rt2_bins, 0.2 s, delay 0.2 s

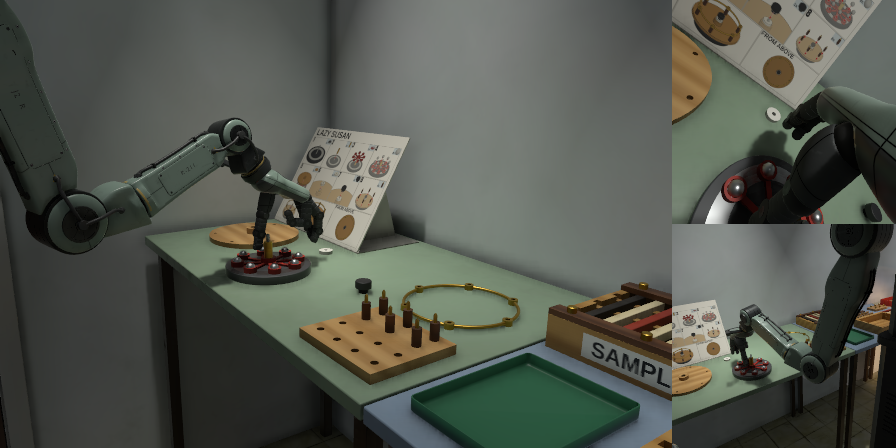R 642 73 59, 3 -1 -100, 99 -13 4, 112, tips 20 -11 148, 29 123 150, 7 117 150, -13 48 79. Base. Camera -20 -947 380, 60 77 -23, 79 -62 1

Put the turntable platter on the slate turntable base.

0 129 132 129 128 128 128 4 128 133 130 128 125 128 128 127 128 128 128 128 128 128 128
